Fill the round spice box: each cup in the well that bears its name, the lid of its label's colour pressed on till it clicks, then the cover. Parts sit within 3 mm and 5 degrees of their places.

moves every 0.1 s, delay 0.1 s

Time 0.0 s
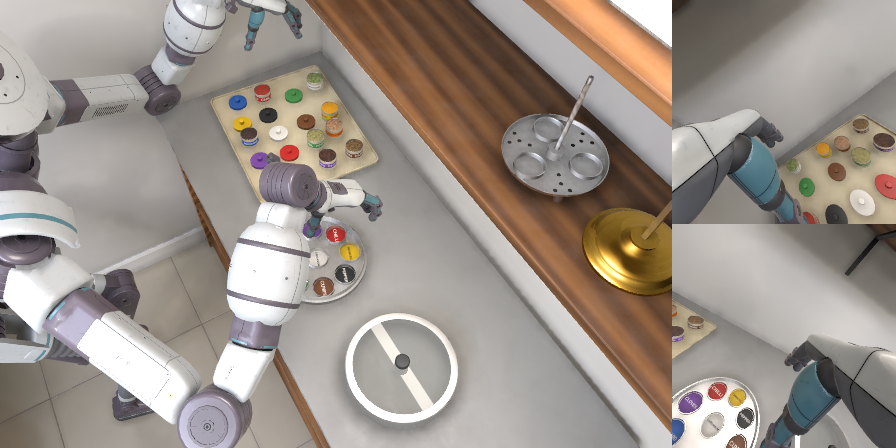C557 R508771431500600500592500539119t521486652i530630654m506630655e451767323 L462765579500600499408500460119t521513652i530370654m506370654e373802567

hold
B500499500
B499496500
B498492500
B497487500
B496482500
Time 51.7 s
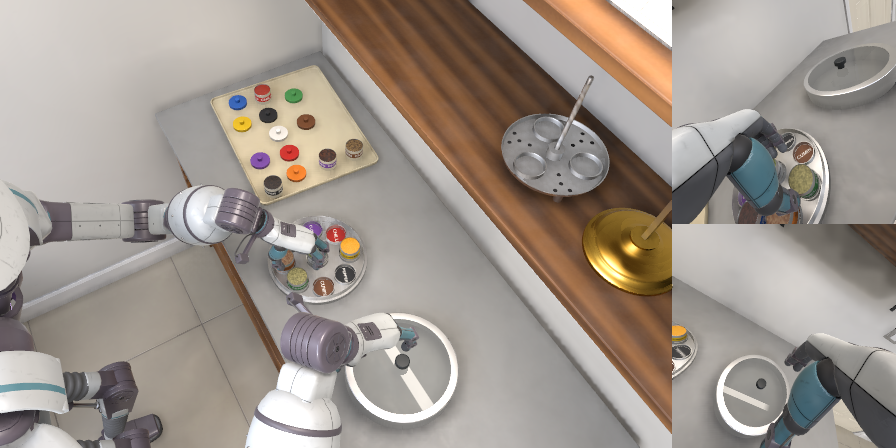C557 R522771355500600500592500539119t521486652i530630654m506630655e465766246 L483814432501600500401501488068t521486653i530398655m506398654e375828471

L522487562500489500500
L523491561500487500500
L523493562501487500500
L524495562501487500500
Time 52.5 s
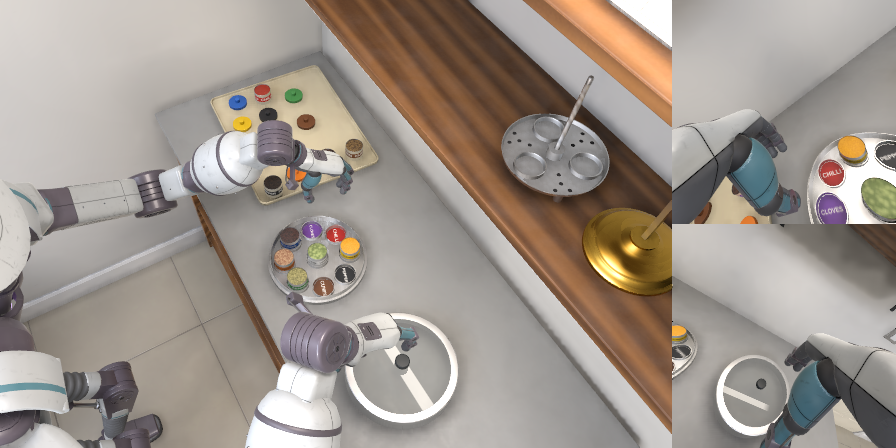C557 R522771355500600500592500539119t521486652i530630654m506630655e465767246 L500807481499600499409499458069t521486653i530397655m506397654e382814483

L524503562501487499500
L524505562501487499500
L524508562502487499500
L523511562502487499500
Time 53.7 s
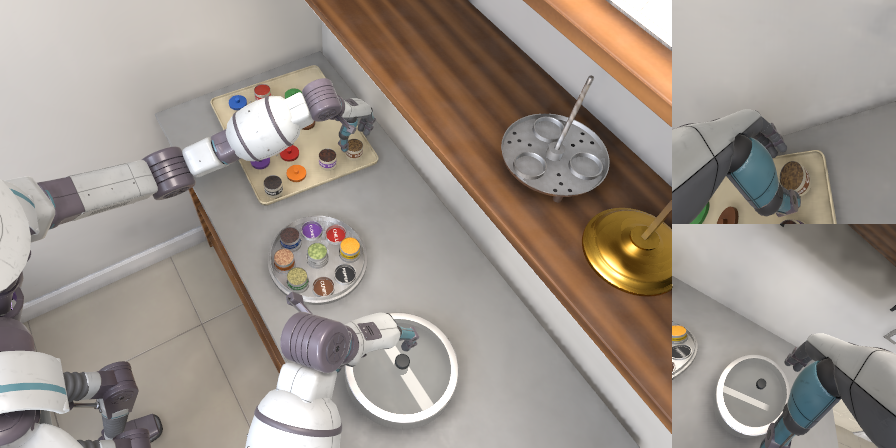C557 R522771355500600500592500539119t521486652i530630654m506630655e465767247 L519819535499600499435499424069t521486653i530397655m506397654e396798487

hold
hold
hold
L501508499t500497500i500502500m500502500
L501516499t500493500i500505500m500505500
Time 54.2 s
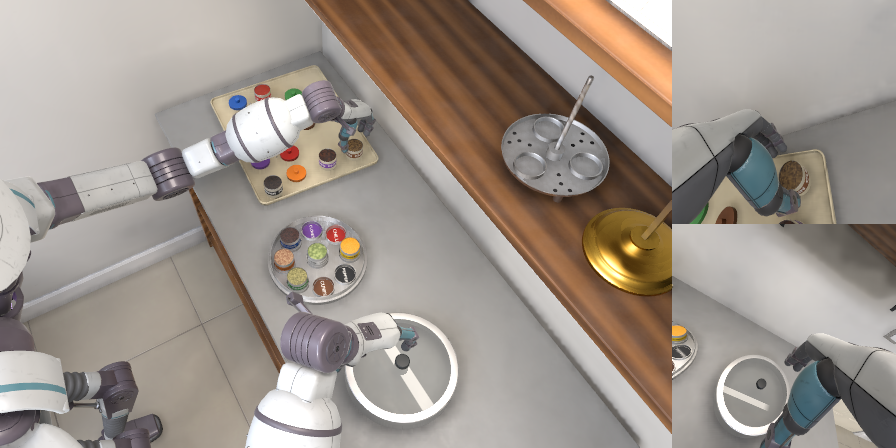C557 R522771355500600500592500539119t521486652i530630654m506630655e465767247 L519819535500600500435500424069t521486653i530397655m506397654e395798487

L501519499t500490500i500508500m500508500
L501515500t500489500i500510500m500510500
L500509500t500490500i500511500m500511500
L500504500t500502500i500501500m500499500
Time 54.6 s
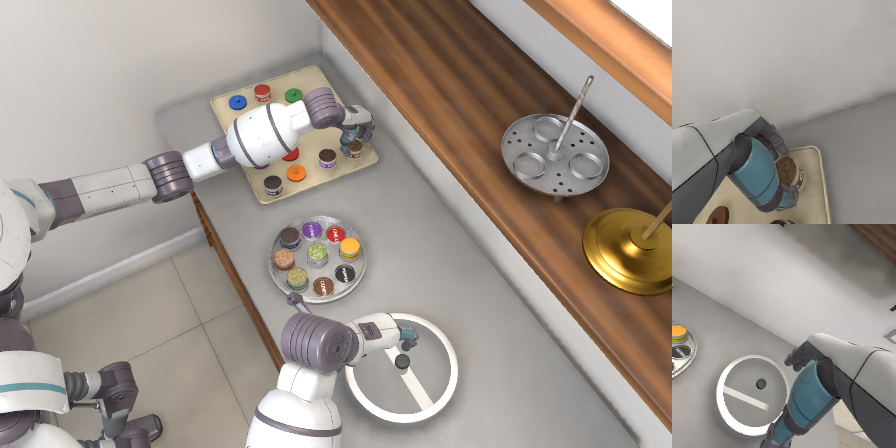C557 R522771355500600500592500539119t521486652i530630654m506630655e465767247 L519826535499600500435500424052t521477653i530405655m506405654e395800485

Lt500498500i500502500m500500499
Lt501493499i500504499m500501499
Lt501489498i500507498m500504499
Li500506499
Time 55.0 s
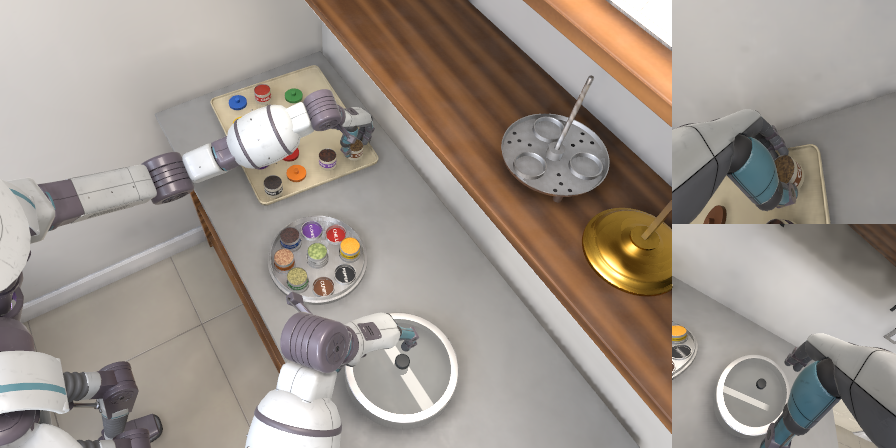C557 R522771355500600500592500539119t521486652i530630654m506630655e465767247 L519827535500600500435500424047t521475653i530409655m506407654e395801485

Lt501489499i500508499m500505500
Lt500490499
hold
L500496500
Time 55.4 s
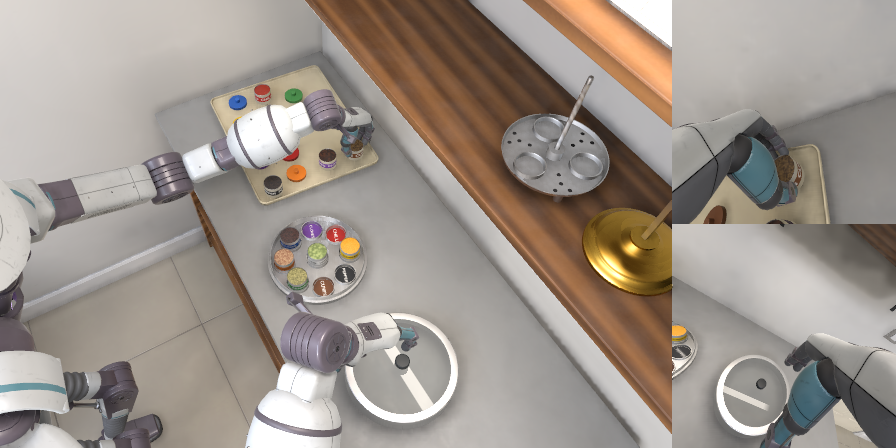C557 R522771355500600500592500539119t521486652i530630654m506630655e465767247 L519826535500600500435500424044t521474653i530410655m506409654e395801485

L500490500
L500478500
L499466500
L497459489500501500500
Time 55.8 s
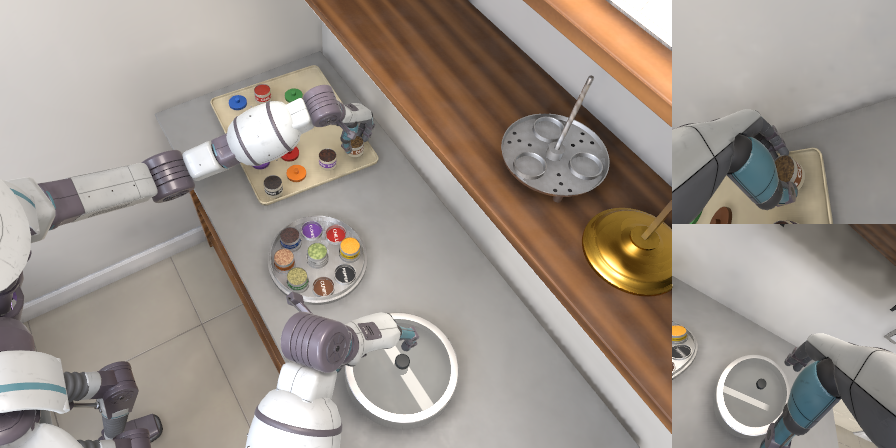C557 R522771355500600500592500539119t521486652i530630654m506630655e465767247 L519821535500600500435500424044t521474653i530410655m506409655e395800486

L493458470
L490466451500503500500e497506498
L487476439500504500500e494513494
L486486434499505501500e495516490
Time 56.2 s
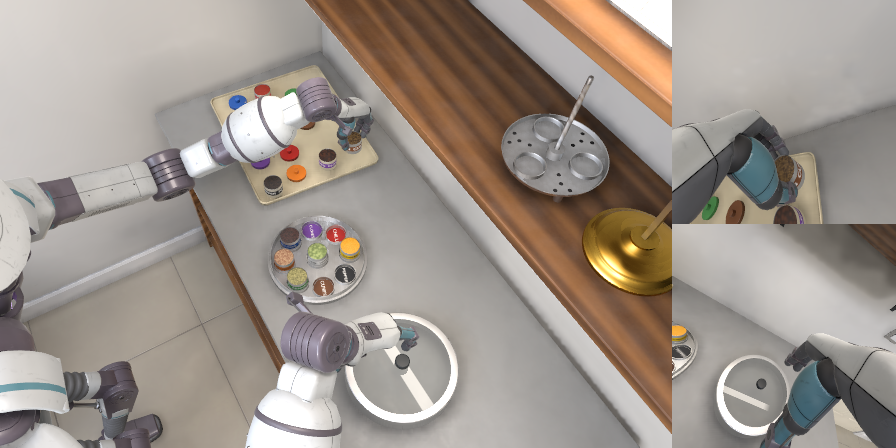C557 R522771355500600500592500539119t521486652i530630654m506630655e465767247 L517806522501600501433501426044t521474653i530410655m506409655e396799486

L485492432499505501500e497518487
L486494432499505501500
L486496431499505501500
L486497431499506501500
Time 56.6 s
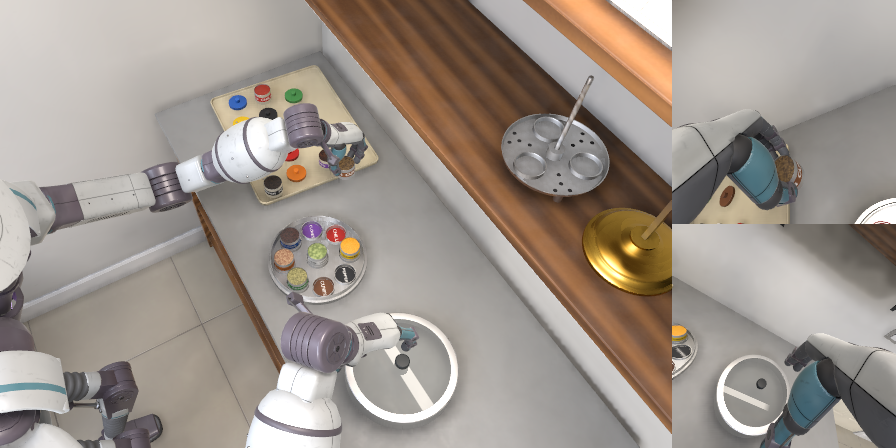C557 R522771355500600500592500539119t521486652i530630654m506630655e465767247 L511802495501600501428502431044t521474653i530410655m506409655e393806482

L485499431499506501500
L485501431499505501500
L486503431499505502500e505513479
L486505431499505502500e506512478
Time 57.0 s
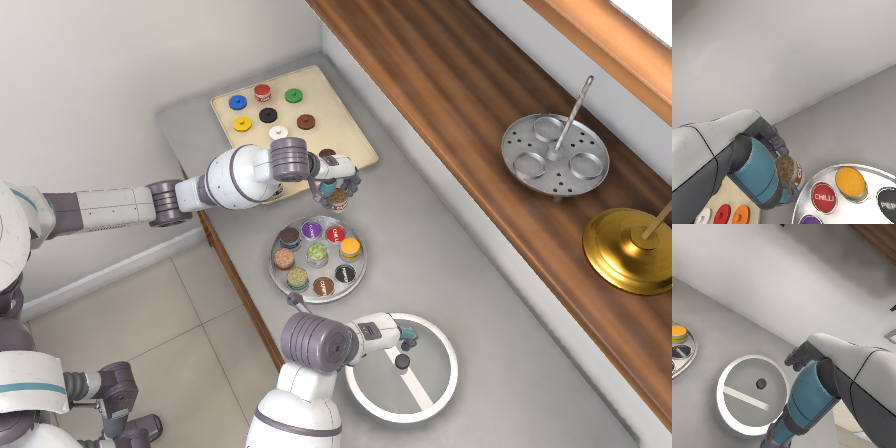C557 R522771355500600500592500539119t521486652i530630654m506630655e465767247 L506801467501600501423502436044t521474653i530410655m506409655e394813474

L486507432499505501500e505513476
L485510432499505501500
L486513432500506501500e503510480
L487517440500505501500e501505491
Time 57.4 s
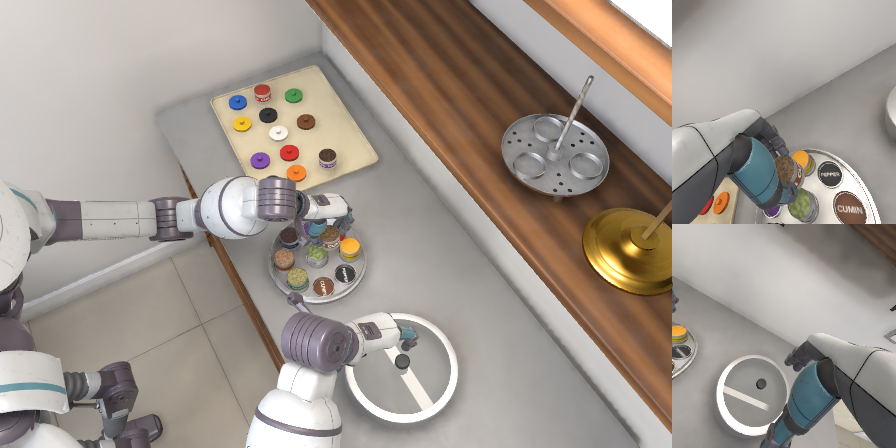C557 R522771355500600500592500539119t521486652i530630654m506630655e465767247 L501804440501600500419501442044t521474653i530410655m506409655e396818464

L490519455499504501500e498505495
L494519472499503501500
L498517485499503500500
L499512494
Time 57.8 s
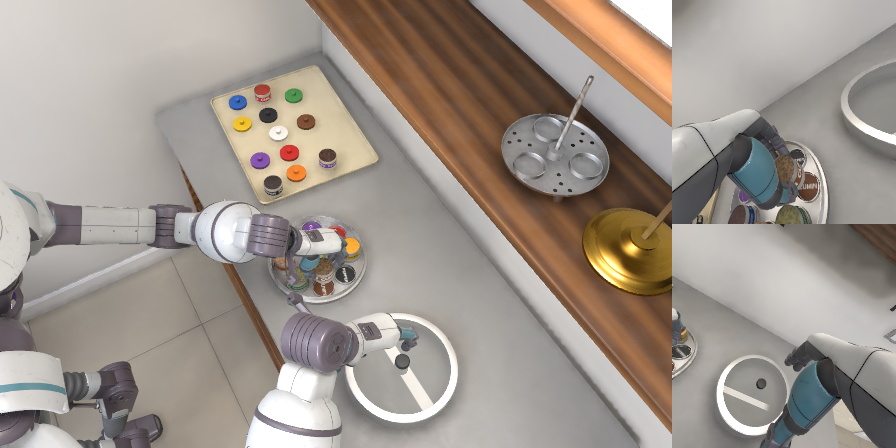C557 R522771355500600500592500539119t521486652i530630654m506630655e465767247 L498811424500600501416501446044t521474653i530410655m506409655e395821461

L499508499
L500504500
hold
hold
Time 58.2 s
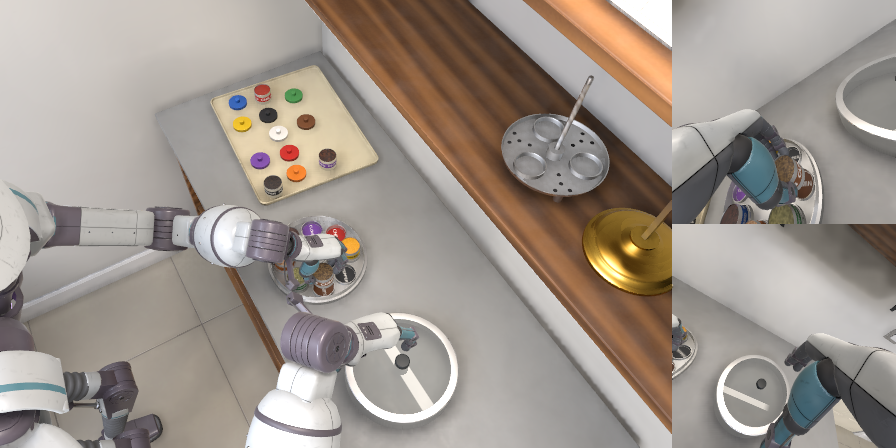C557 R522771355500600500592500539119t521486652i530630654m506630655e465767247 L498814423501600500415501447044t521474653i530410655m506409655e393823460

hold
L500506500
L500514501
L499520501
L500521500
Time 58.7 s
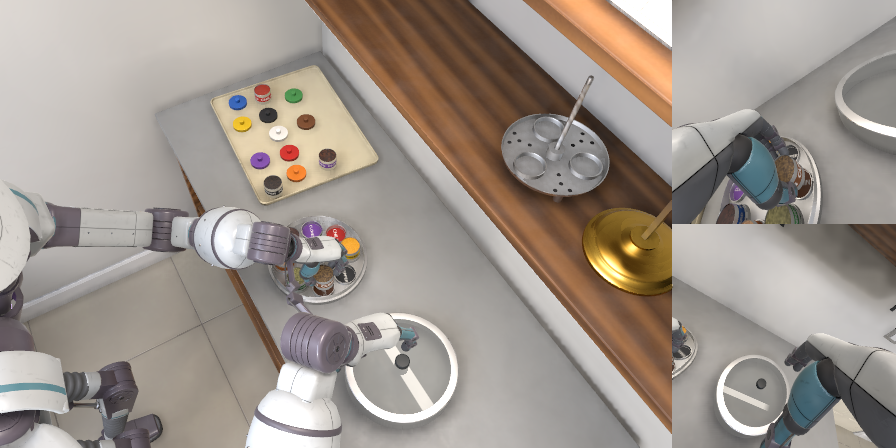C557 R522771355500600500592500539119t521486652i530630654m506630655e465767246 L498818423500600500415500447044t521474653i530410655m506409655e392824460

L500520500
L500516500
L499512500
L500509500
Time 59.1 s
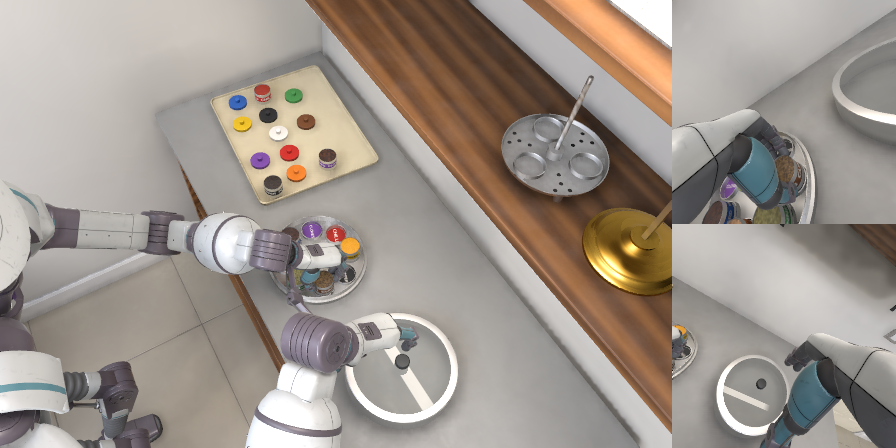C557 R522771355500600500592500539119t521486652i530630654m506630655e465767247 L498825423500600500415500447044t521474653i530410655m506409655e388827460

hold
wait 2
L500503501t501492498i499505499
Lt500497500i500502500m500501500
Lt500501500i500499500m500499500
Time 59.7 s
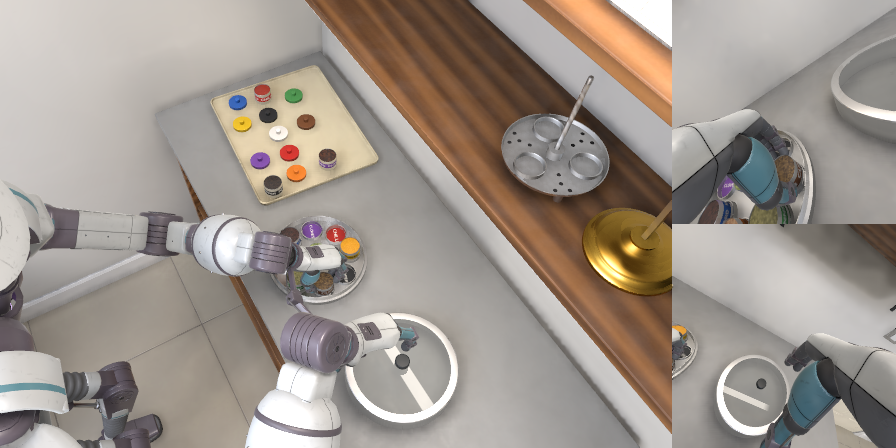C557 R522771355500600500592500539119t521486652i530630654m506630655e465767246 L498827423501600500415500447045t522475653i530410655m506410655e387828459

L500502500
L500500500i500499500m500499500
L500496500t500501500i500499500m500499500
L500490500t500503500i500497500m500497500e505494503
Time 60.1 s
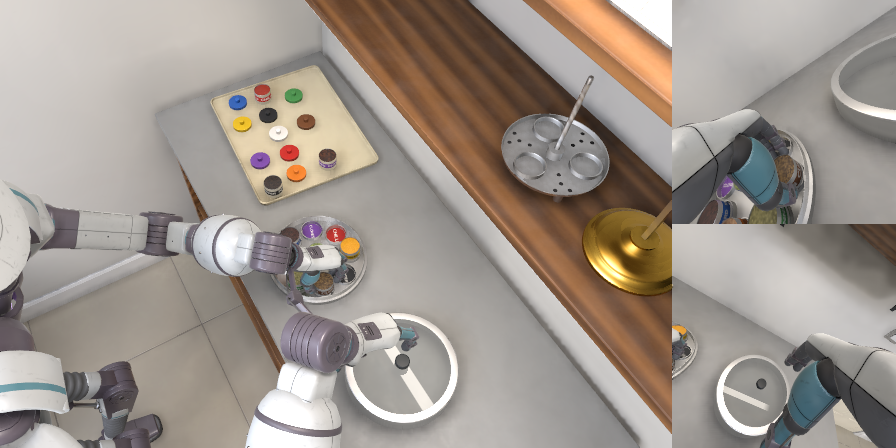C557 R522771355500600500592500539119t521486652i530630654m506630655e465767247 L498827423500600500415500447048t521476653i530408655m506408655e387828459

L500484501t500507500i500493500m500493500e508492504
L500474506t500509500i500491500m500491500
L500468515t500508500i500492500m500492500
L501467533
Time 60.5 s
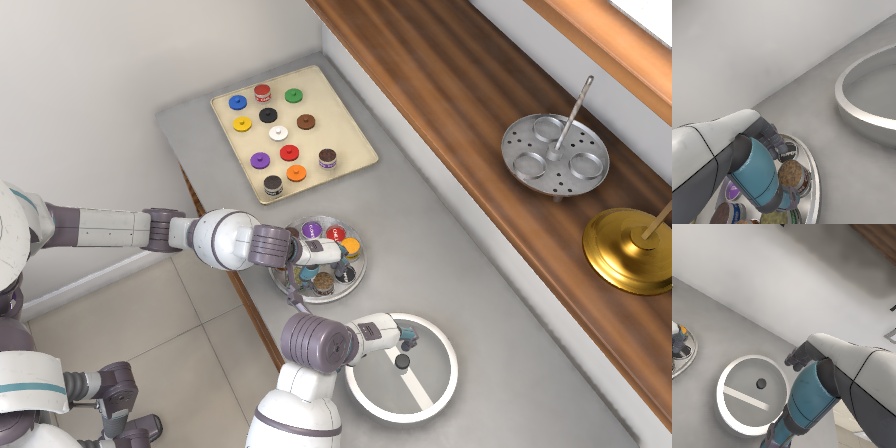C557 R522771355500600500592500539119t521486652i530630654m506630655e465767246 L498819424501600500415501447063t521484653i530400655m506400655e390825461

L502474551500500501500
L502482563e491484533
L503486566e487485534
L503491566e485487532
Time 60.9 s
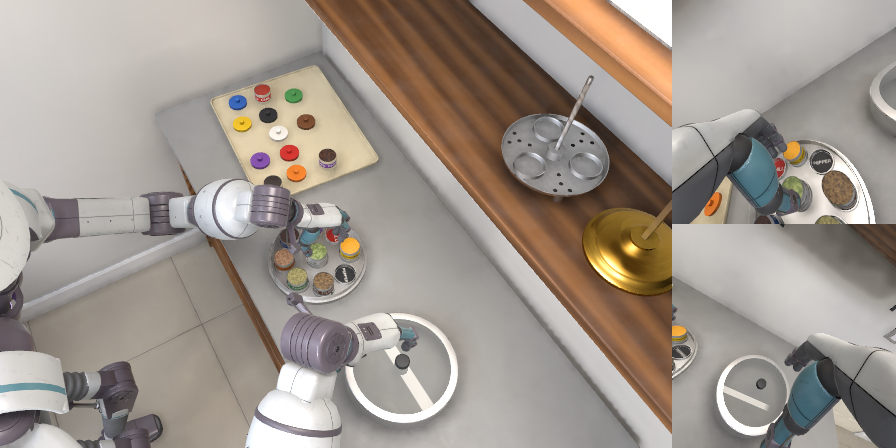C557 R522771355500600500592500539119t521486652i530630654m506630655e465766246 L498809445500600500415500447069t521487653i530397655m506397655e390819470

L503493565e484488529
L503496566e483488528
L503497567
L502500567
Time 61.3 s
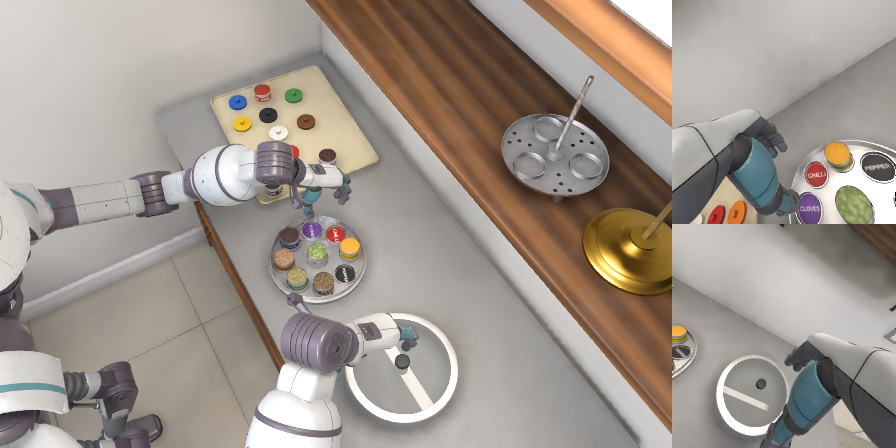C557 R522771355500600500592500539119t521486652i530630654m506630655e465766246 L499807472500600500415500447069t521487653i530397655m506397655e383814482

L502502567
L502505566
L503507565
L503511565
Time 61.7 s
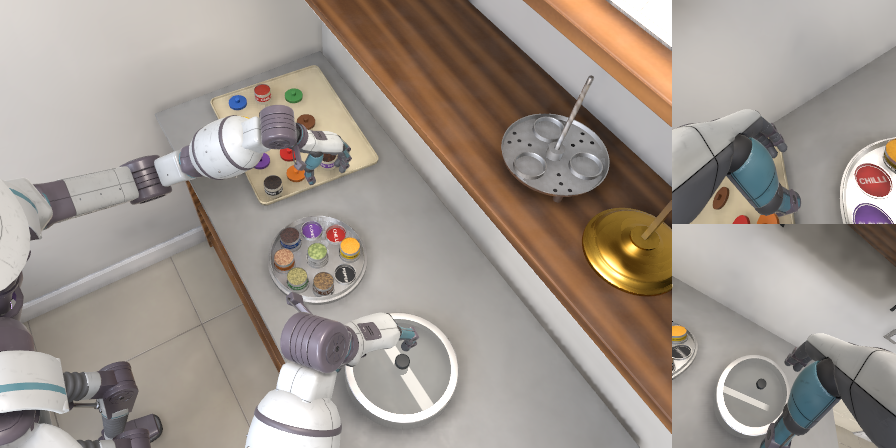C557 R522771355500600500592500539119t521486652i530630654m506630655e465767246 L499808499499600500415499447069t521487653i530397655m506397655e377809490

L503515562
L502518552
L501520537e491497508
L501519520
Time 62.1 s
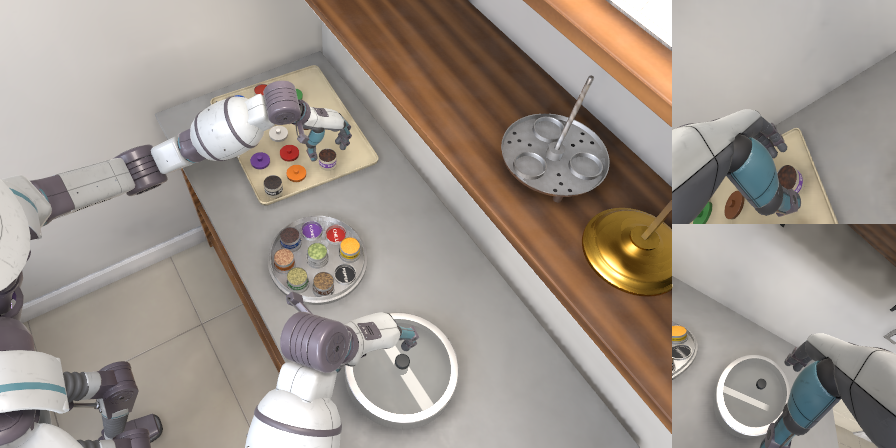C557 R522771355500600500592500539119t521486652i530630654m506630655e465766246 L499814522500600499415499447069t521487653i530397655m506397655e374806496

L500515508
L500510500
L500506500
hold
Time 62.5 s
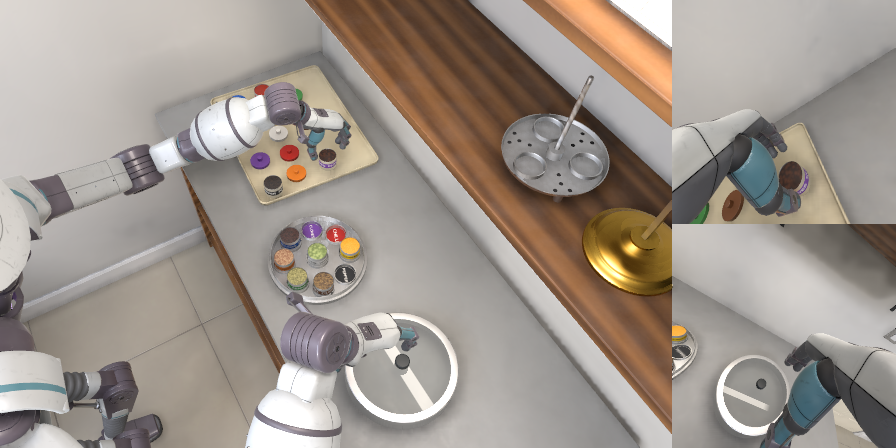C557 R522771355500600500592500539119t521486652i530630654m506630655e465767247 L499819525500600500415500447069t521487653i530397655m506397655e371806497

hold
hold
L500509499t500496500i500502500m500502500
L500516499t500492500i500505500m500505500
L500519500t500490500i500508500m500509500
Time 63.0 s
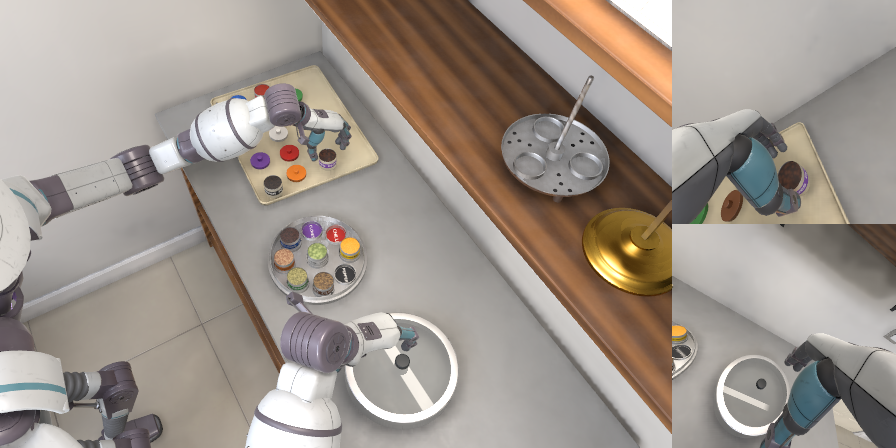C557 R522771355500600500592500539119t521486652i530630654m506630655e465767247 L499820525500600500415500447068t521486653i530398655m506398655e371807496

L501513501t500489500i500510500m500511500
L500509500t500490500i500511500m500511500
Lt500501500i500501500m500500499
Lt500498499i500502499m500500499
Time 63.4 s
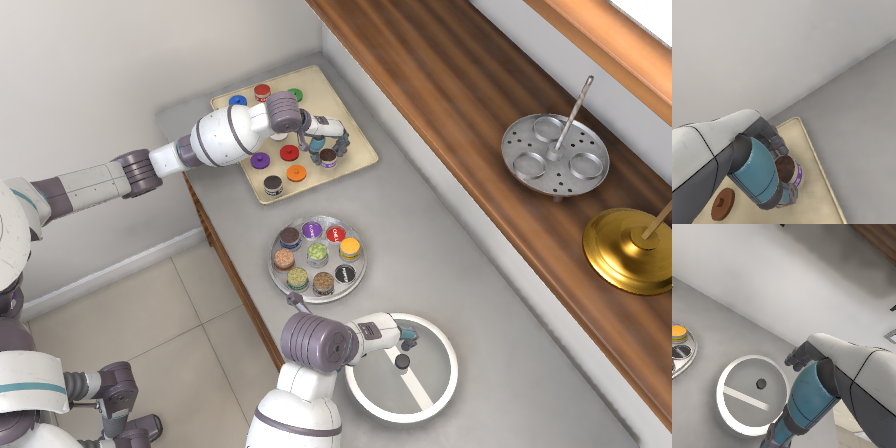C557 R522771355500600500592500539119t521486652i530630654m506630655e465767247 L499827525500600500415500447046t521475654i530408655m506409655e370809495

Lt501493498i500504499m500502499
Lt501490498i499507499m500504499
hold
Lt501490499i500508499m500505500
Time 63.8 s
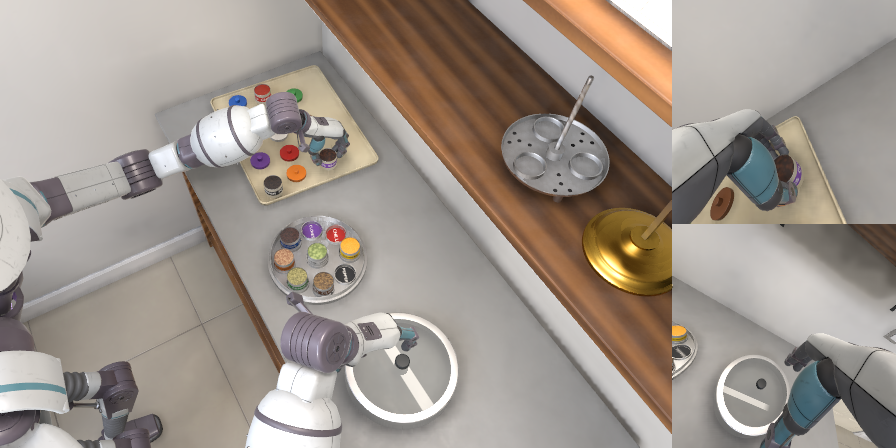C557 R522771355500600500592500539119t521486652i530630654m506630655e465767247 L499827525500600500415500447045t522474653i530409654m506409654e370809495

hold
hold
L500494500t500489498m500504499
L500486498500501500500
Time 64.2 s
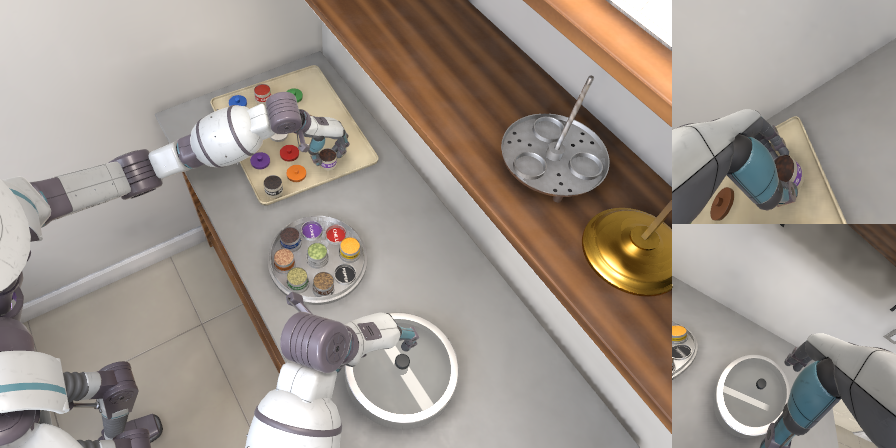C557 R522771355500600500592500539119t521486652i530630654m506630655e465767247 L499827525500600500415500447044t522474653i530410654m506410655e370809495

L498475491500504500500
L496469481500508501500
L493470470500513500500
L492476462500517500500
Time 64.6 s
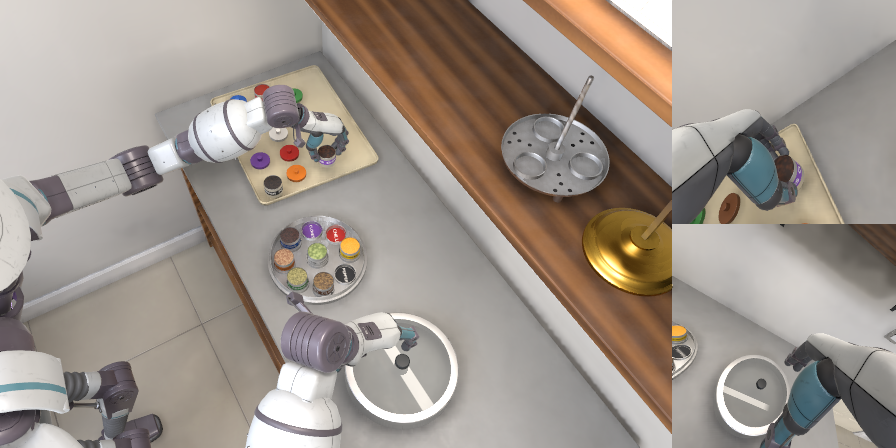C557 R522771355500600500592500539119t521486652i530630654m506630655e465767247 L499817520500600500412500453044t521474653i530410654m505410655e370807496

L490484457499520501500
L490486455499520501500
L490489454499520501500
L490491453499520500500
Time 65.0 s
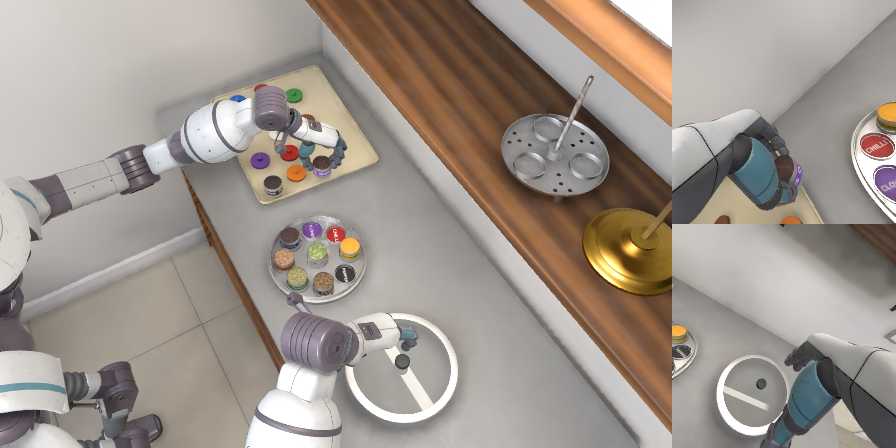C557 R522771355500600500592500539119t521486652i530630654m506630655e465767247 L495810503500600501402500478044t521474653i530410654m505410655e369807497

L489494452499521501500
L489497452499521501500
L490499452499520501500
L490503453499520500500
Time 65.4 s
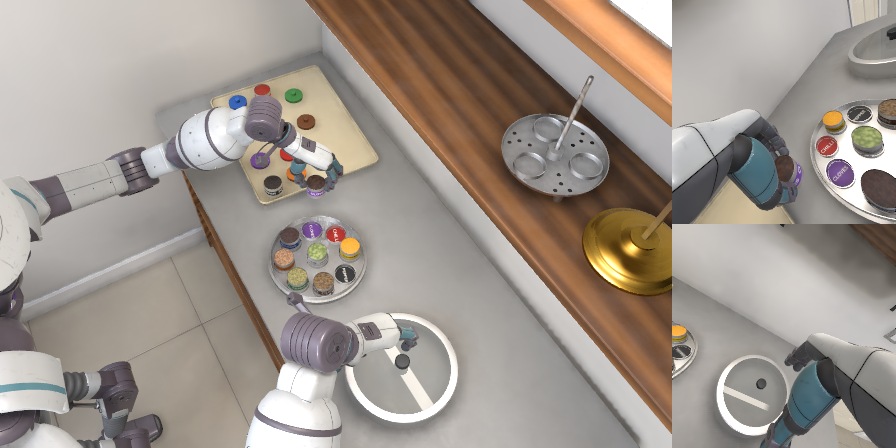C557 R522771355500600500592500539119t521486652i530630654m506630655e465767247 L491808484500600501400500507044t521474653i530410654m505410655e368808497

L491508458499518500500
L492513465499515501500
L495514478499511501500
L498514490499507501500
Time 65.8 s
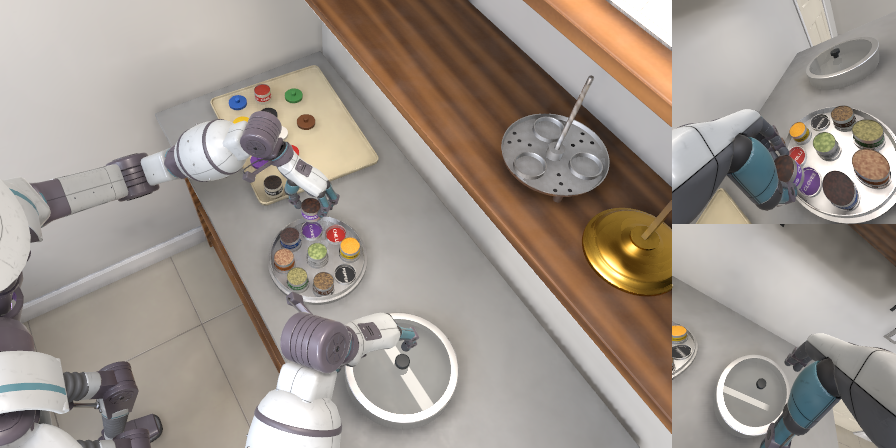C557 R522771355500600500592500539119t521486652i530630654m506630655e465767247 L488811468500600501404500529044t521474653i530410654m505410655e368811494

L500510498
L500506499499501500500
L500502500
hold
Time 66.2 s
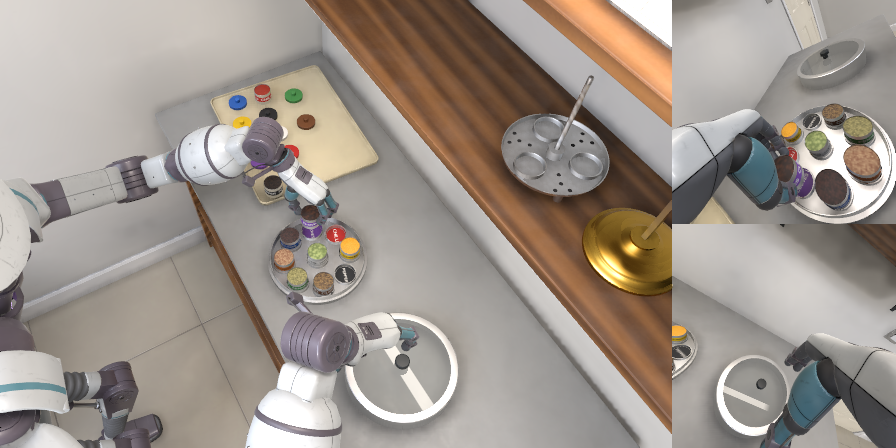C557 R522771355500600500592500539119t521486652i530630654m506630655e465767247 L488815466500600500406500533044t521474653i530410654m505410655e367813493

hold
hold
L501507499
L501514498
L500520498
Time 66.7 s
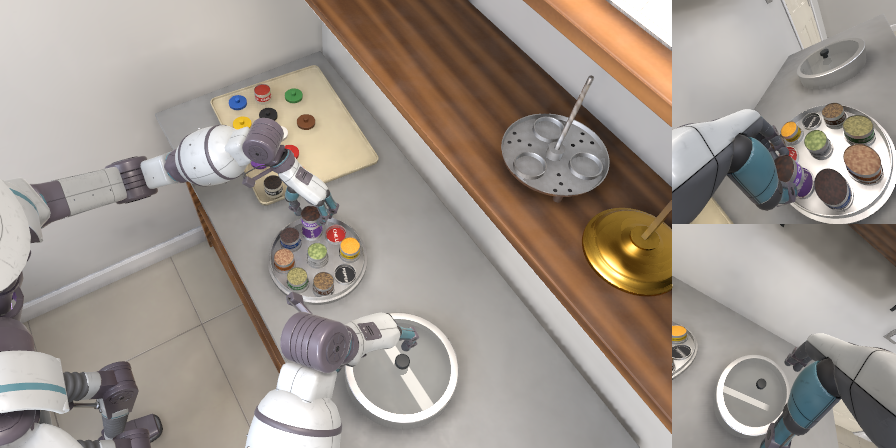C557 R522771355500600500592500539119t521486652i530630654m506630655e465767247 L488816466500600500406500533044t521474653i530410654m505410655e366813493

L500521499
L500519500
L500515500
L500511500
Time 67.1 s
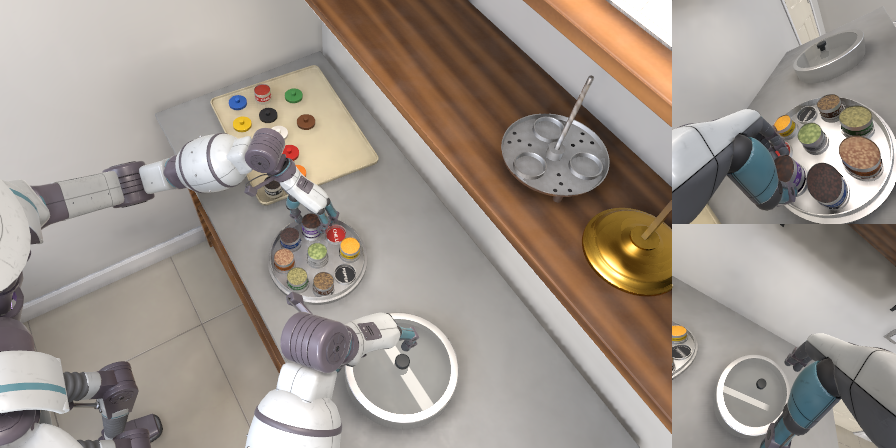C557 R522771355500600500592500539119t521486652i530630654m506630655e465767247 L488824466500600500406500533044t521474653i530410654m505410655e364816492

L500509500
L500505500
hold
hold
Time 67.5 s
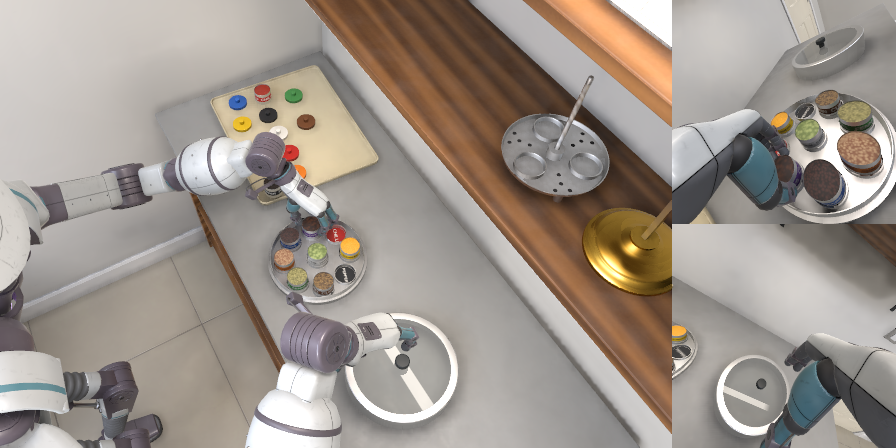C557 R522771355500600500592500539119t521486652i530630654m506630655e465767247 L488827466500600500406500533044t521474653i530410654m505410654e363817491

L501502500t501495499i500503499m500502499
Lt501500500i500501500m500501500
L500502500t500501500i500499500m500499500
hold
L500499500t500501500i500498500m500498500
L500496500m500498500
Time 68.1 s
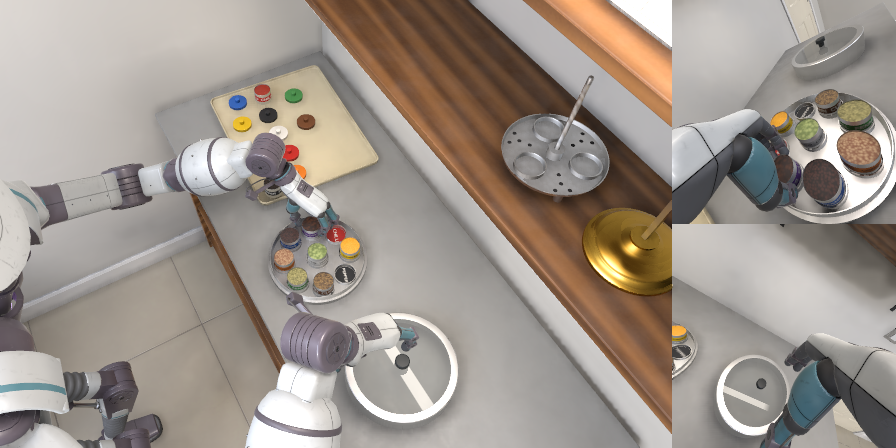C557 R522771355500600500592500539119t521486652i530630654m506630655e465767247 L488827466500600500406500533047t521476653i530409654m505409654e362817491

L500490500t500505500i500495500m500495500
L500484501t500508500i500492500m500492500
L498474507t500509500i500490500m500491500
L495469516i499493500
